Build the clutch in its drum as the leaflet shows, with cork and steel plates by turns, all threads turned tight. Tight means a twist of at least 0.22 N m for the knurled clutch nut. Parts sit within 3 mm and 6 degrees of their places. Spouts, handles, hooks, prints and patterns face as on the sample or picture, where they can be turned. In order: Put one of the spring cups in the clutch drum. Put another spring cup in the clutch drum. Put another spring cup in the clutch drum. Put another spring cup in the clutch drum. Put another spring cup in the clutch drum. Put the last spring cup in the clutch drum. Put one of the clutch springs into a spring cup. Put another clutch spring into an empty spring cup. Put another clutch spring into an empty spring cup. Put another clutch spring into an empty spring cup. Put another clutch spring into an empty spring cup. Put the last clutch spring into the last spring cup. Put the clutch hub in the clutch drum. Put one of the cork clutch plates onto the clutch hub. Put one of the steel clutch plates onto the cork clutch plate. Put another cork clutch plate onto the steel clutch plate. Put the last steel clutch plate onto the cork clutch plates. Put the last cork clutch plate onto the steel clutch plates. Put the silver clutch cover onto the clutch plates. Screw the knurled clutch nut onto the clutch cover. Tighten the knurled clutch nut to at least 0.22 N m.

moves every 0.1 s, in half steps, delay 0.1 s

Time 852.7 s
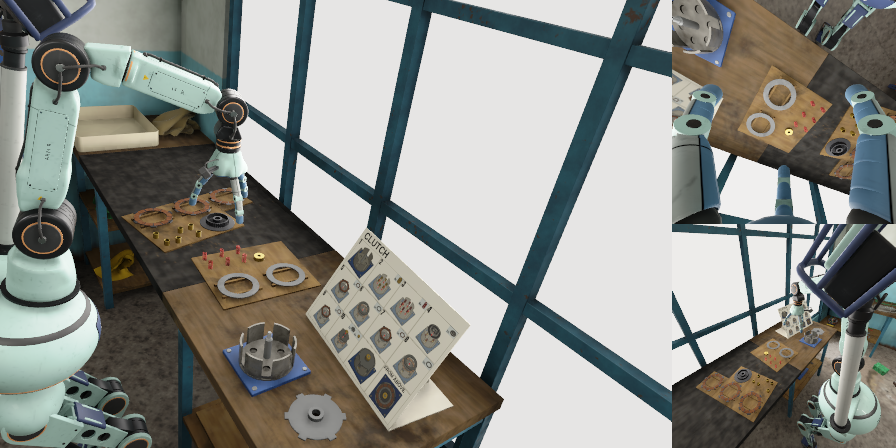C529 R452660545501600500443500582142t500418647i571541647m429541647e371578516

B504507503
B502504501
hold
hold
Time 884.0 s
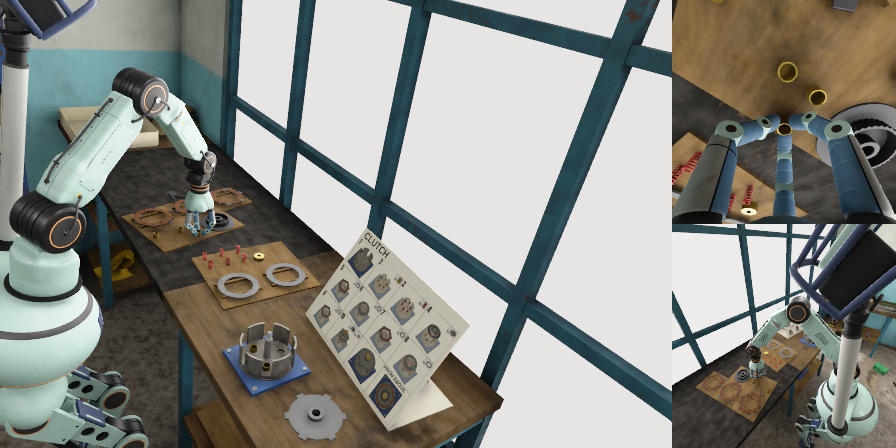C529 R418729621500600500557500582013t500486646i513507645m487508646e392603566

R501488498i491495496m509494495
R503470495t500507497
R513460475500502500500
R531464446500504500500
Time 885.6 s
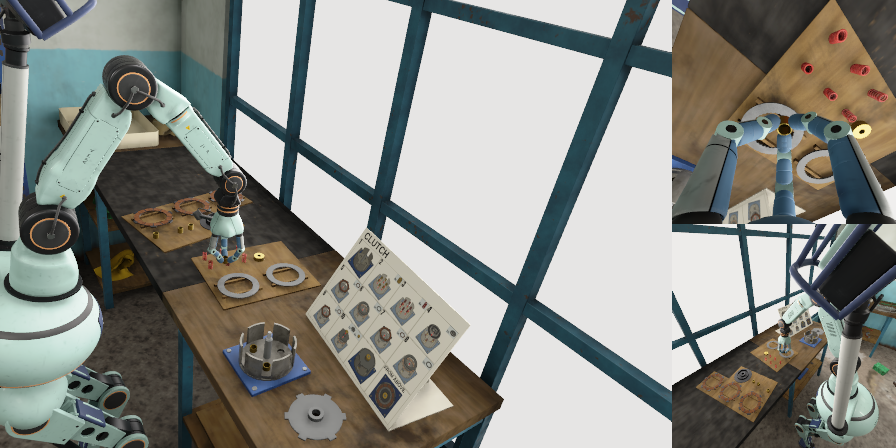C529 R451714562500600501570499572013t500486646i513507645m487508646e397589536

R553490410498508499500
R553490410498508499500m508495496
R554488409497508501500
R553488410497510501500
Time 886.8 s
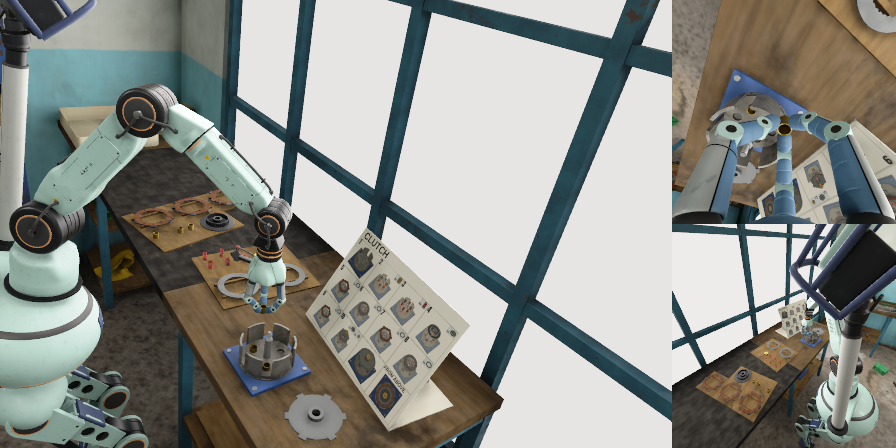C529 R486707502499600500581500559013t500486646i513507645m487508646e414596515

R524544460
R509544482
R501530498
hold
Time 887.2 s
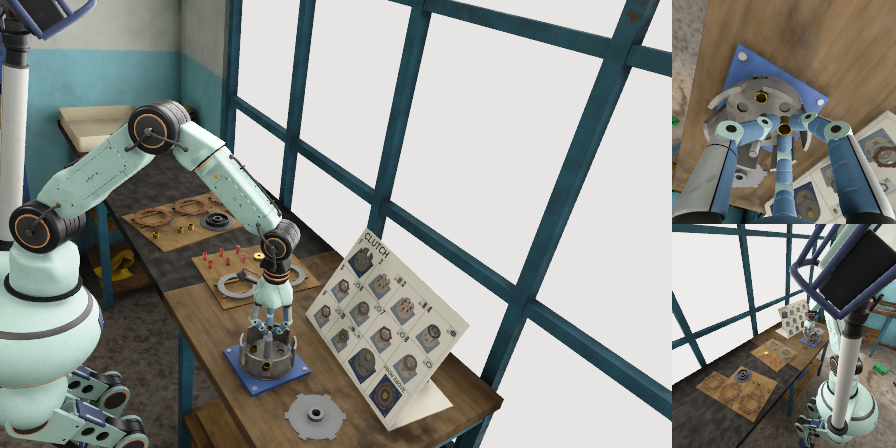C529 R490716495499600500582501558013t500486646i513507645m487508646e421602510

R499502502
hold
hold
R500500500
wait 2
R500520500
R500536500
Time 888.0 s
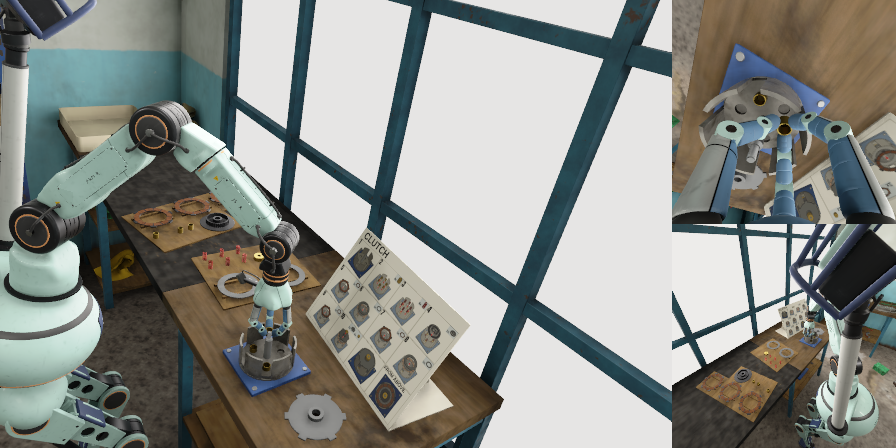C529 R490717495500600500582500558013t500486646i513507645m487508646e422603510

R500536500
R500524500
R498518499
R500514500
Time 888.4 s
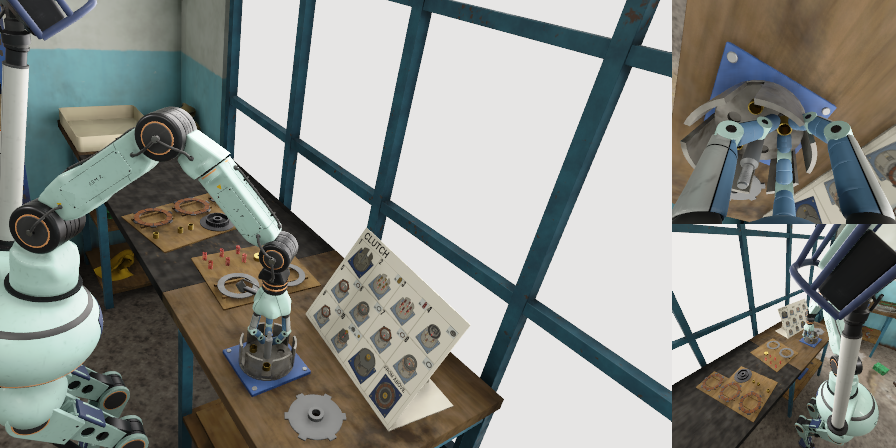C529 R490724495500600500582500558013t500486646i513507645m487508646e425606510

R500512500
R500510500
hold
hold
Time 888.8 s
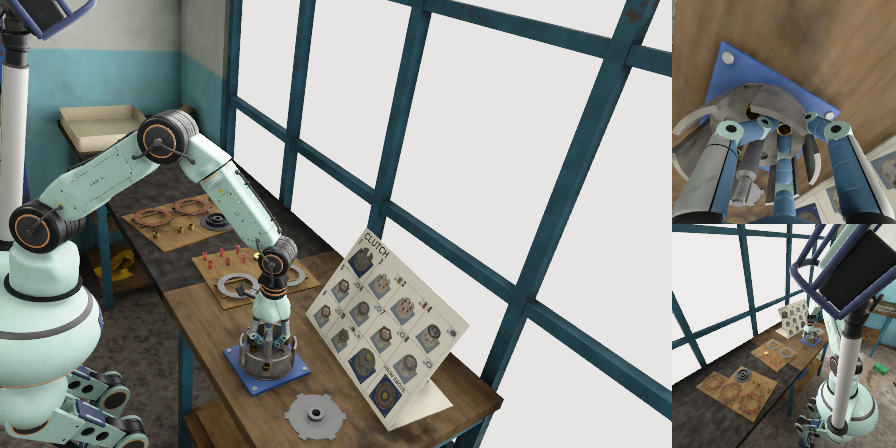C529 R490726495500600500582500558013t500486646i513507645m487508646e426607510

hold
Rt500503499i496497498m504497498
Rt500501500i499500500m501500500
Rt500498500i502501500m498501500
Rt500496500i503502500m496502500
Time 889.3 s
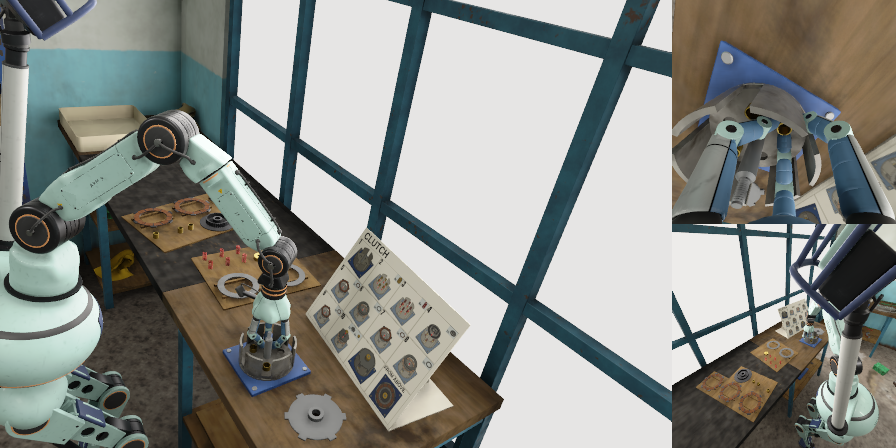C529 R490726495500600500582500558015t500485647i514508646m486508646e426607510

Ri503502500
Rt500497500i502501500
hold
hold
hold
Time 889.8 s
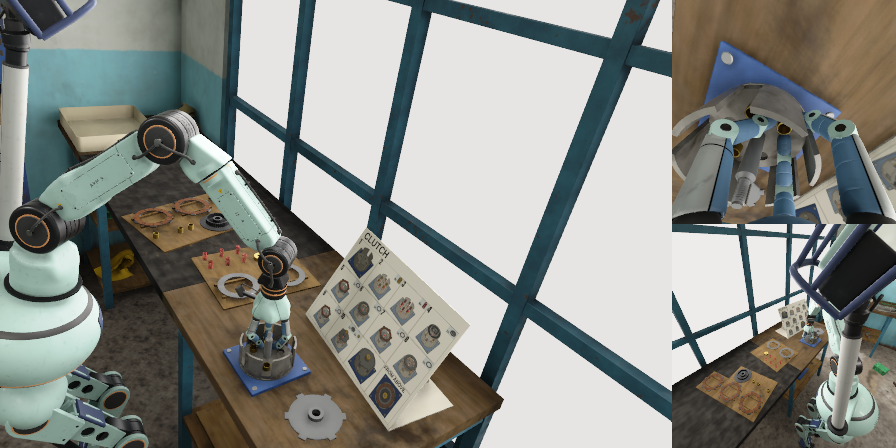C529 R490726495500600500582500558022t500481646i516509646m483510646e426607510

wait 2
Rm499501500
R500490500
R500468500
R500442500t500499500
R500420500t500498500i501501500
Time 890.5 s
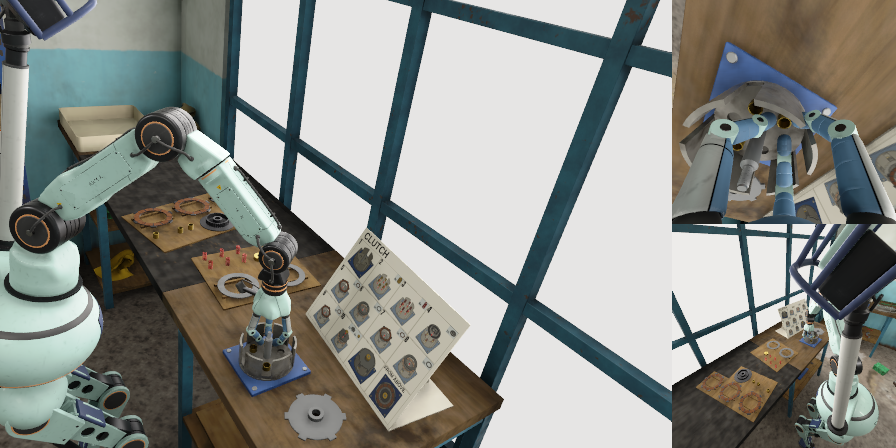C529 R490722495500600500582500558023t500481646i516509646m482511646e424606510

R490412510
R474416527
R456436547i501500501
R440466565i501500501
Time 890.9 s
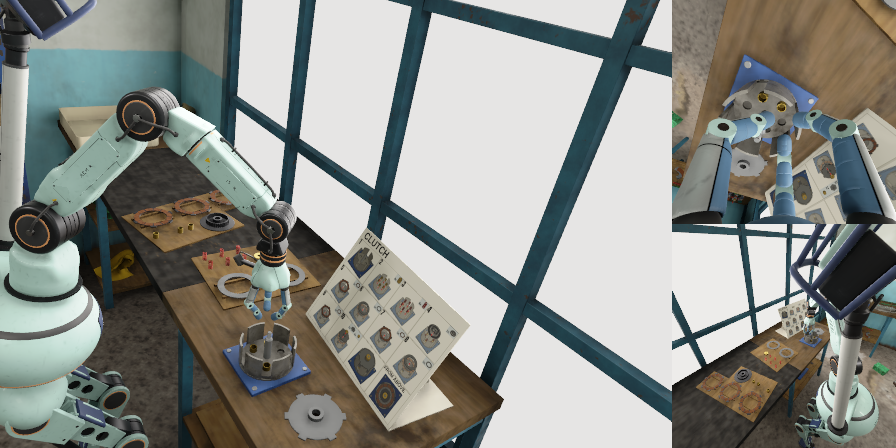C529 R487704499500600500582500558025t500479646i517510646m482511646e415597512

R431492577
R429506577
R430512576
R430512576
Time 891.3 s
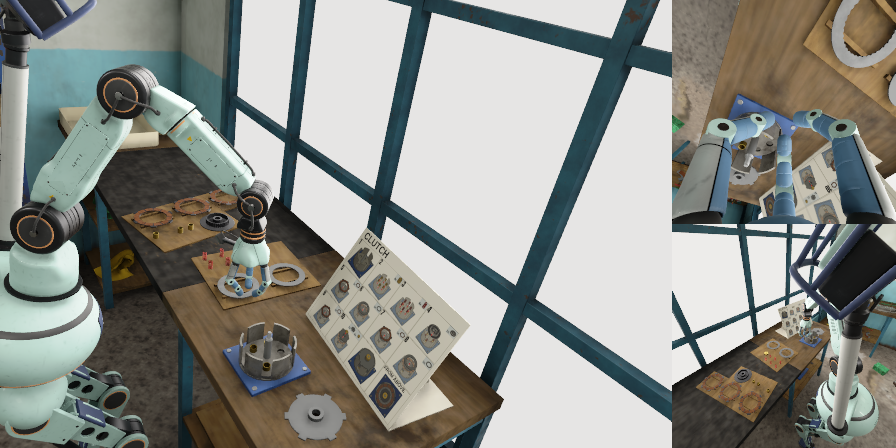C529 R470702518500600499582500558026t500479646i518510647m482511646e400587520

R430512576
R429512577
R429512577
R430512576
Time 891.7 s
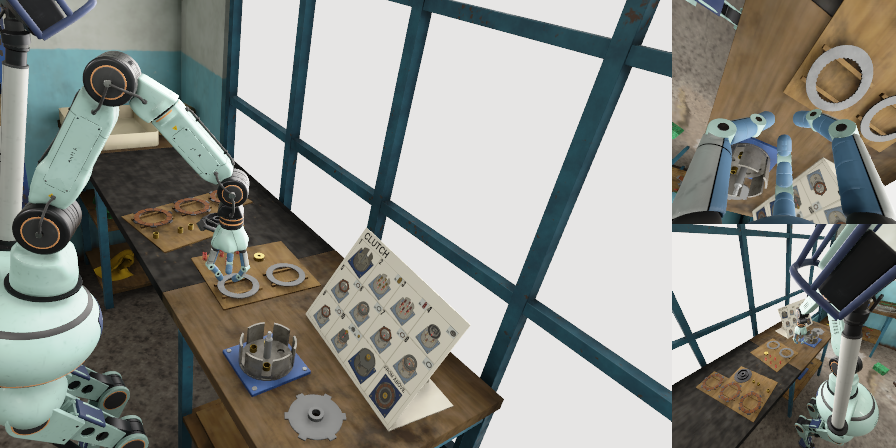C529 R454705535500600499582500558026t500479646i518510647m482511646e391584525

R431512574
R431512577
R431510577
R430512576
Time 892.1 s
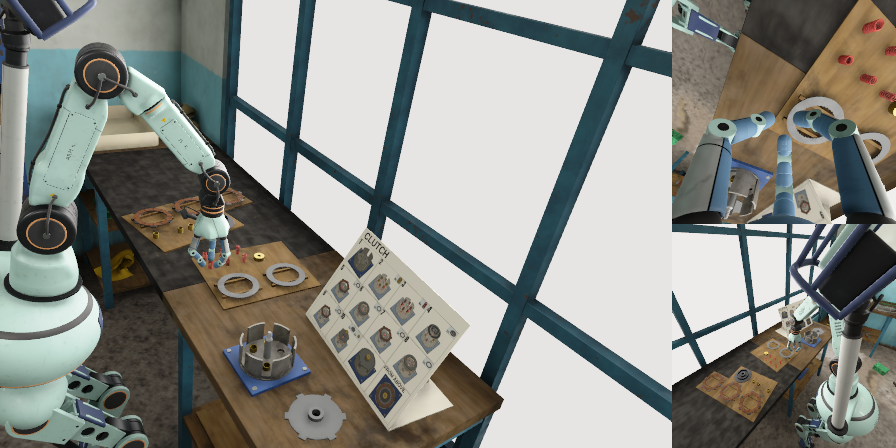C529 R441707550500600499582500558026t500479646i518510647m482511646e386582527

R430512576
R430512578
R431512577
R430512576
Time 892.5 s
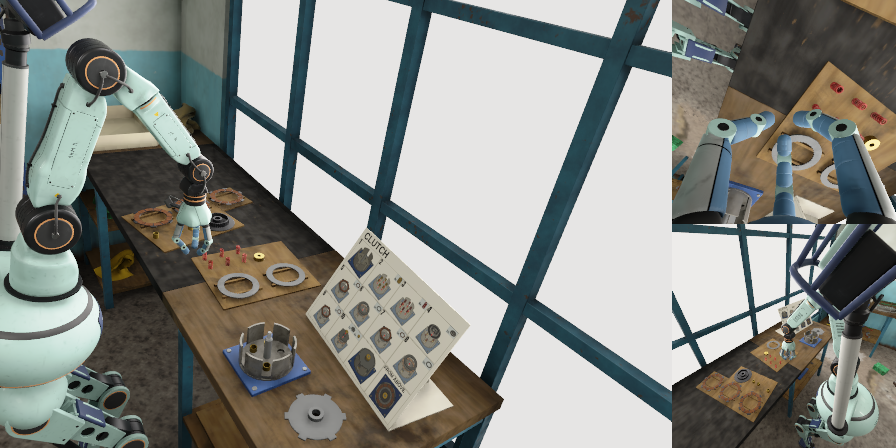C529 R424710568500600499582500558026t500479646i518510647m482511646e381582531

R429512577
R430512578502500501500
R431512577
R430514578
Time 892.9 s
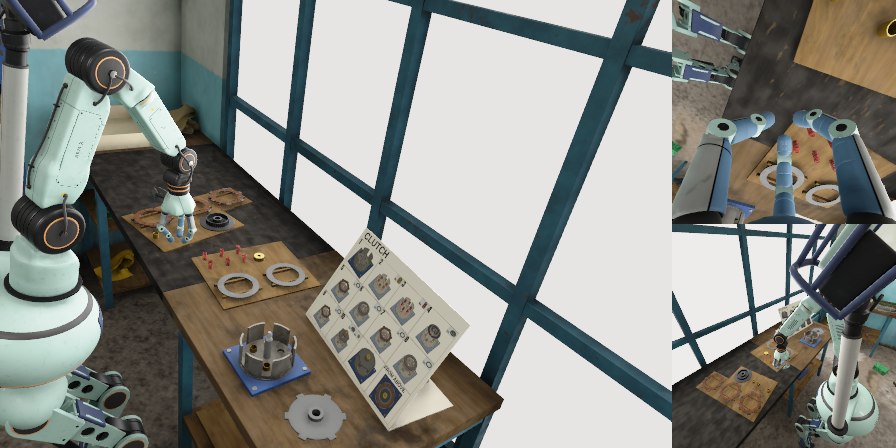C529 R410713583500600499582500558026t500479646i518510647m482511646e380583536

R432512579
R431512577
R435514574
R441516568
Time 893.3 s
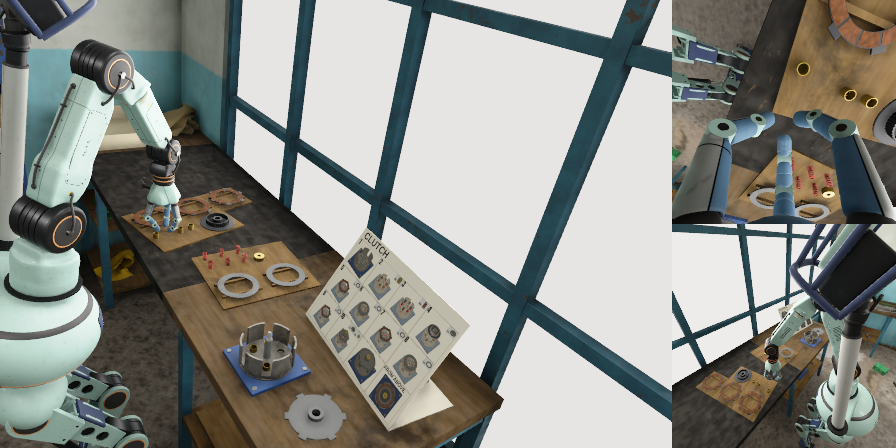C529 R395715600500600500582500558026t500479646i518510647m482511646e379585545

R454520552
R474524531
R490520515
R497512505500500500500
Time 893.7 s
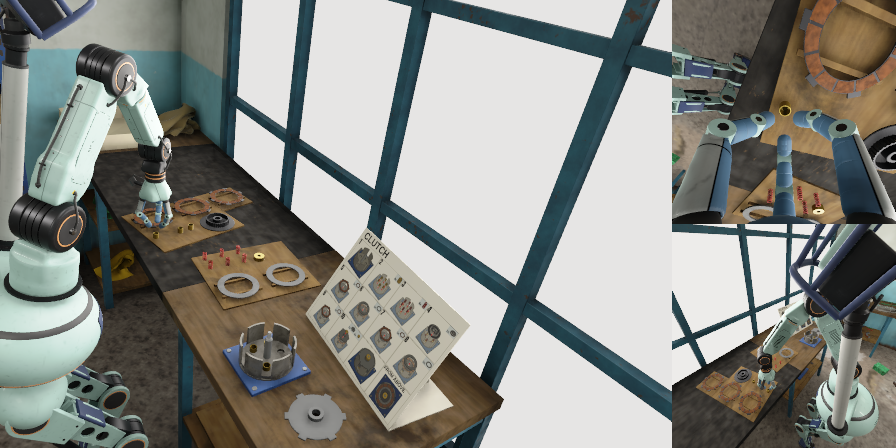C529 R386720610500600500582500558026t500479646i518510647m482511646e377590556

R500502500
hold
R500500500
hold
hold
